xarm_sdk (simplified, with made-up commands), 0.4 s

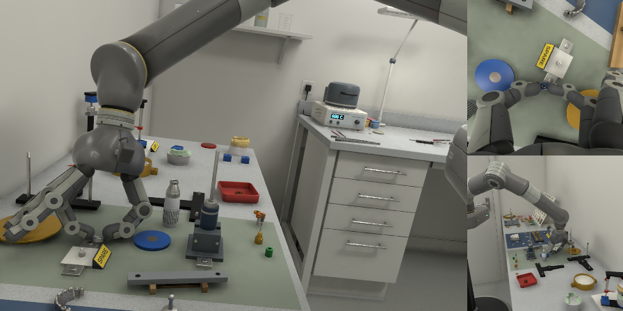R 639 40 870, -10 32 -94, 72 68 16, 11, tips 0 -20 158, 30 116 165, 0 14 160, -30 119 162. Camera 293 502 1181, 28 -92 -26, -94 -32 13
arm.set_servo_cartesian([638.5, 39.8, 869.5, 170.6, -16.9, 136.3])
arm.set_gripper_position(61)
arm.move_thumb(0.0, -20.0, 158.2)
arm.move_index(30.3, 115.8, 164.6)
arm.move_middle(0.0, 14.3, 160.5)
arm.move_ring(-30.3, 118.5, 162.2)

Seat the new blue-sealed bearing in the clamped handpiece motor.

arm.set_servo_cartesian([638.6, 39.8, 873.3, 170.6, -16.9, 136.3])
arm.set_gripper_position(0)
arm.move_thumb(0.0, -11.9, 154.2)
arm.move_index(30.3, 115.6, 163.7)
arm.move_middle(0.0, 2.3, 154.3)
arm.move_ring(-30.3, 109.6, 168.3)
